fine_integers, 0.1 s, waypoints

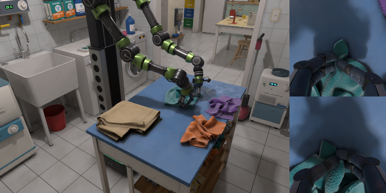R 644 -70 874, -1 -1 -100, -49 -87 2, 0, tips 0 -5 140, 12 6 142, -12 12 145. L 653 94 876, -1 2 -100, 58 -82 -2, 0, tips 0 5 140, 12 -10 144, -12 -10 144. Base. Camera 1110 -1167 1638, -51 70 -51, 82 57 -3
64422,-7013,87441,30227,-7974,-73,0,0,-457,13996,1151,564,14237,-1151,1169,14473,65282,9397,87565,-29726,-9416,89,0,0,507,14005,1152,-994,14395,-1151,-986,14384,0,0,0

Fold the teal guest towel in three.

64219,-7057,89395,30236,-8015,-69,0,0,1438,12862,1151,-791,13527,-1151,-1043,13512,65007,9450,89302,-29703,-9448,90,0,0,-1405,12871,1151,793,13522,-1152,891,13548,5,-24,-1
